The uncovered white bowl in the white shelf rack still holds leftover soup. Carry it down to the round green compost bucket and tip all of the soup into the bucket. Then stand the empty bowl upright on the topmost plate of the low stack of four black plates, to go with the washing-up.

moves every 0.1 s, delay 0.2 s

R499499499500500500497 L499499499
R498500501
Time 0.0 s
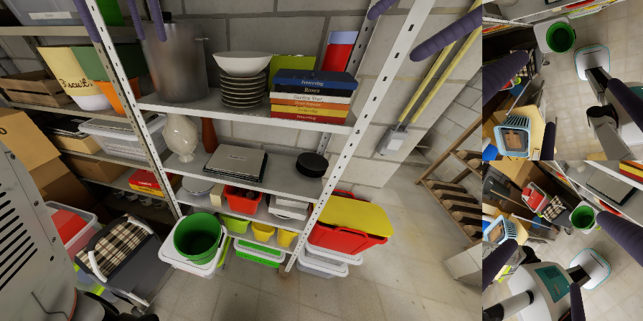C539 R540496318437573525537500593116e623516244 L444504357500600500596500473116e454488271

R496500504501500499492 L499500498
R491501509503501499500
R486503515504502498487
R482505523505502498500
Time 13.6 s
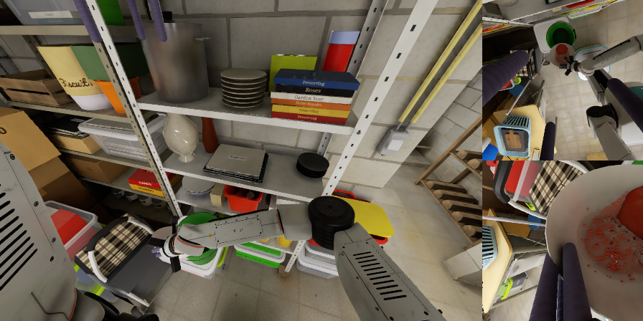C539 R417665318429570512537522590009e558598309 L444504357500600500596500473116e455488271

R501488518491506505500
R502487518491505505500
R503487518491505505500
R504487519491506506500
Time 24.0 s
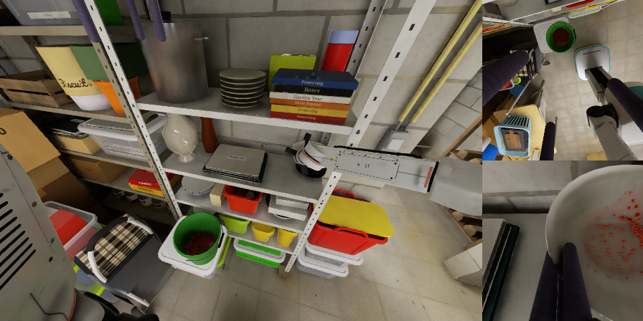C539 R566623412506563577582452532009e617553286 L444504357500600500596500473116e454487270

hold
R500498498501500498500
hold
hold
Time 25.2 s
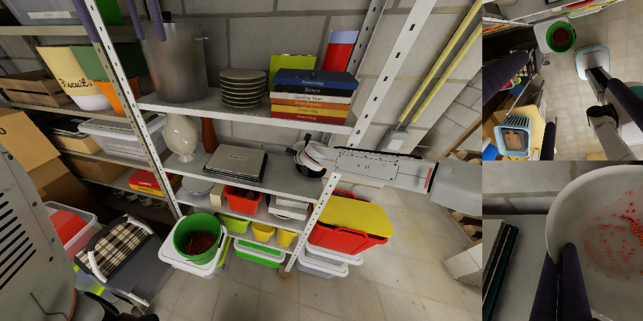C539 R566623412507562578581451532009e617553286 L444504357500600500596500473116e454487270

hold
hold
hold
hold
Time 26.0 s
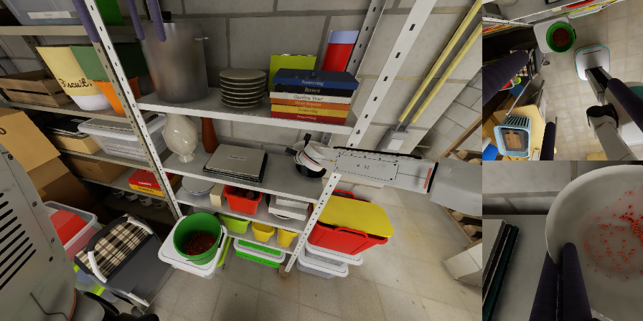C539 R566623412507562578581451532009e617553286 L444504357500600500596500473116e454487270

R500501499500500498500
R500502498
R500502498
R500502498
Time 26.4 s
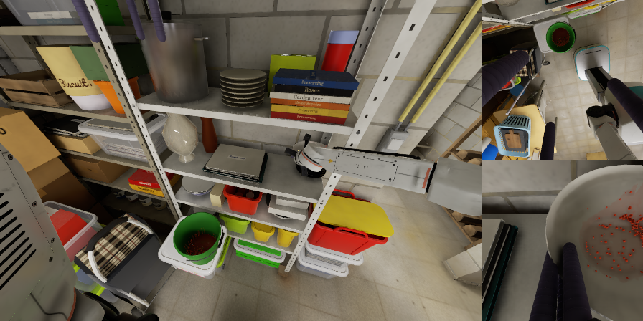C539 R566624412507563578581451532009e616554286 L444504357500600500596500473116e454487270

R500501498
R500501498
R500503498
R500498498
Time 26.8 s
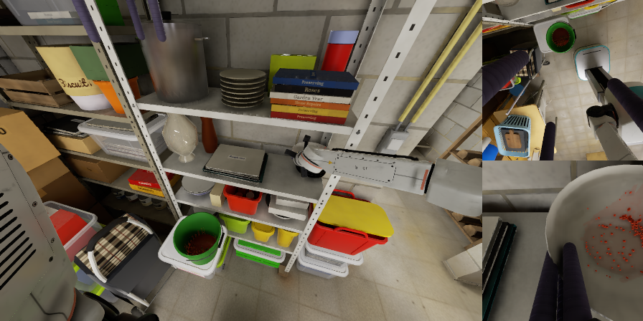C539 R566626412507562578581451532009e616554286 L444504357500600500596500473116e454488270

hold
hold
hold
hold
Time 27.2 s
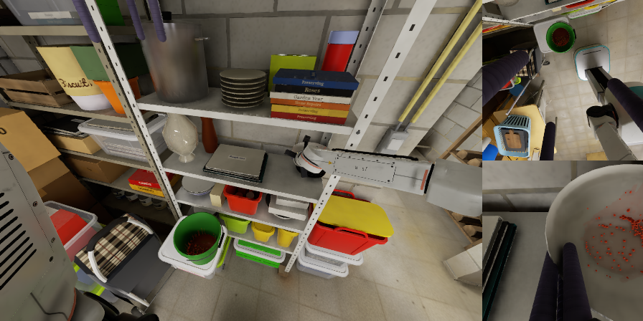C539 R566626412507563578581451532009e616554286 L444504357500600500596500473116e455488270

hold
hold
hold
hold
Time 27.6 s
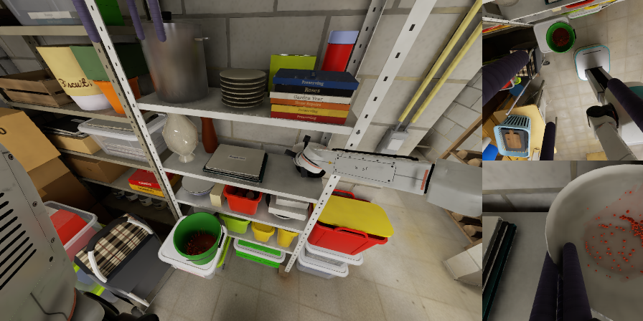C539 R566626412507562578581451532009e617554286 L444504357500600500596500473116e454488270

hold
hold
hold
hold
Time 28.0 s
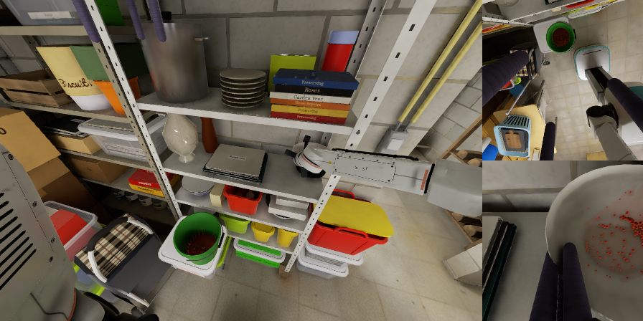C539 R566626412507562578581451532009e616554286 L444504357500600500596500473116e454488270

R500499499500500500540
R500499499500500500540
R500499499500500499540
R499499499500500499527
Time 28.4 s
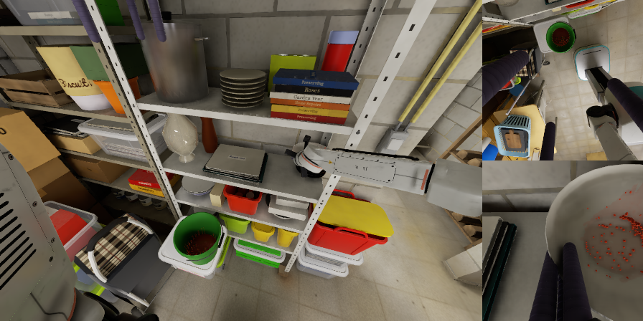C539 R566626412507563578581451532016e617554286 L444504357500600500596500473116e454488270

R499499499500500500500
hold
R500499498
R500496495
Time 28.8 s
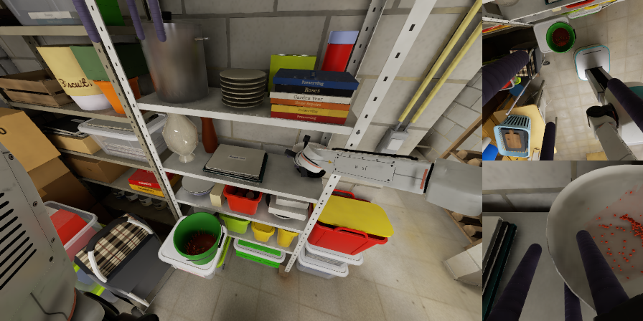C539 R566626412507563577581451532055e616554287 L444504357500600500596500473116e455488271

R500492490
R499486483
R497481476
R497477469
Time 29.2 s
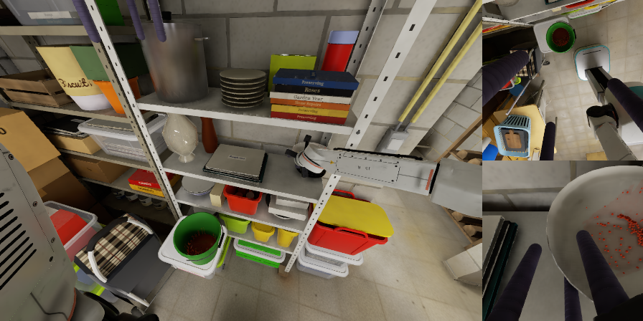C539 R566624409507563578581451532055e617553285 L444504357500600500596500473116e454488270

R496477464
R496483459
R496490455500500500505
R495495451
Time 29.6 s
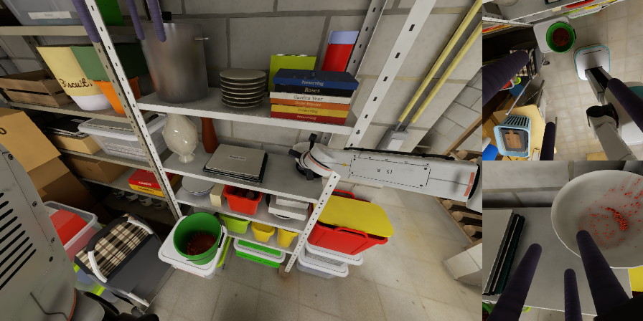C539 R565615396507562578581451532055e623546277 L444504357500600500596500473116e454488271

R495498449499500500510
R495500449
R495500452499500500504
R495500459
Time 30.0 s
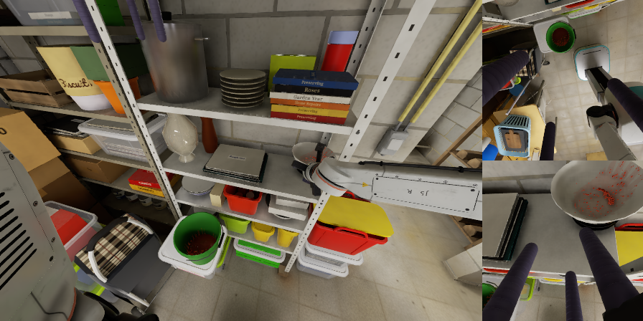C539 R563613374507562578581451532065e629542266 L444504357500600500596500473116e454488271

R496500468
R498500478
R499499487
hold
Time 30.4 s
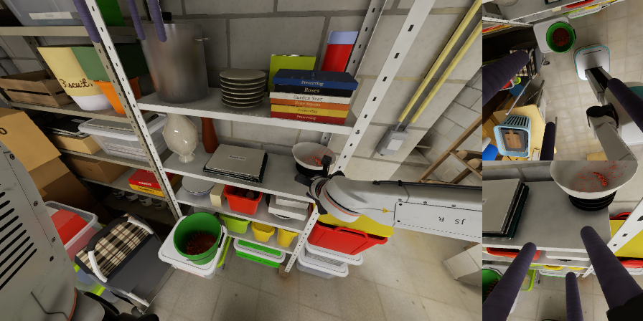C539 R561613359507563578581451532069e634541258 L444504357500600500596500473116e454488271

R499500498
hold
hold
hold
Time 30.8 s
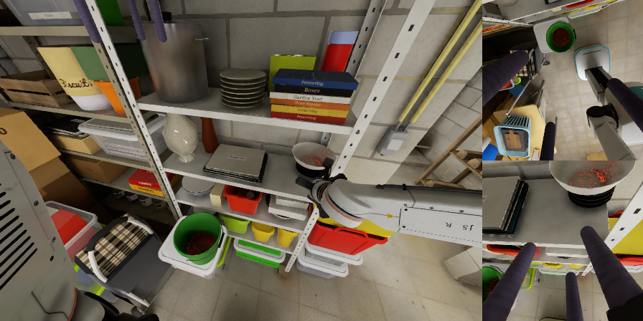C539 R561613356507563577581451532069e634541256 L444504357500600500596500473116e454488271

hold
R498499499
hold
R498499499
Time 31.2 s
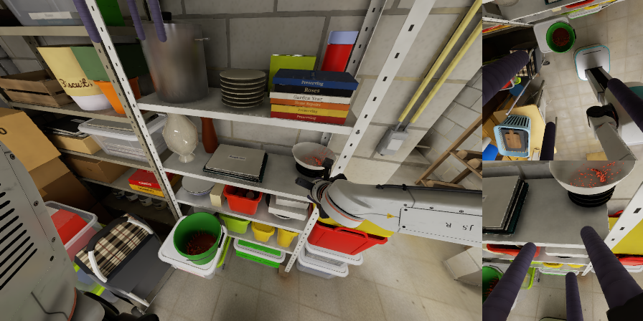C539 R561613356507563577581451532069e634541256 L444504357500600500596500473116e454488271

hold
hold
hold
hold
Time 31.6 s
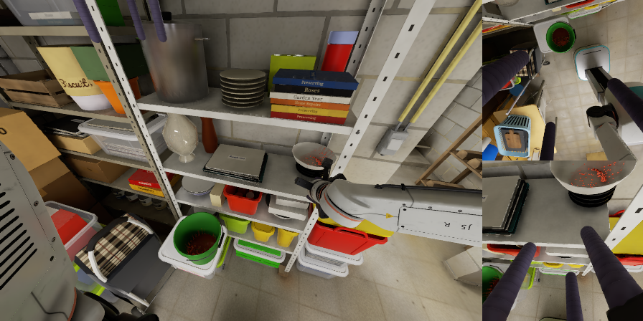C539 R561613356507563577581451532069e634541257 L444504357500600500596500473116e454488271

hold
hold
hold
hold
